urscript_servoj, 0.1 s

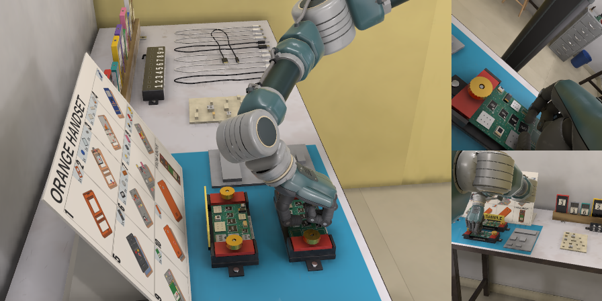R joints 66 5 -90 63 100 -99 -126, 443 65 20, 0 2 -100, -100 -8 0, 5, tips 18 32 106, 18 59 108, 7 43 70, -10 41 63, -21 39 56. Torso joints 707. Base. Camera 631 740 616, -7 -84 -54, -100 9 -2
servoj([1.1567, 0.0890, -1.5627, 1.1001, 1.7465, -1.7251, -2.1957])
rq_move(243)
set_thumb([0.018, 0.032, 0.106])
set_index([0.018, 0.059, 0.108])
set_middle([0.007, 0.043, 0.070])
set_ring([-0.010, 0.041, 0.063])
set_little([-0.021, 0.039, 0.056])
set_torso([0.707])
set_base([0.000, 0.000, 0.0000])

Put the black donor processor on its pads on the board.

servoj([1.1607, 0.0922, -1.5591, 1.1094, 1.7495, -1.7293, -2.1885])
rq_move(239)
set_index([0.017, 0.062, 0.108])
set_middle([0.007, 0.043, 0.072])
set_ring([-0.010, 0.041, 0.065])
set_little([-0.021, 0.039, 0.057])
set_base([0.000, 0.000, -0.0004])
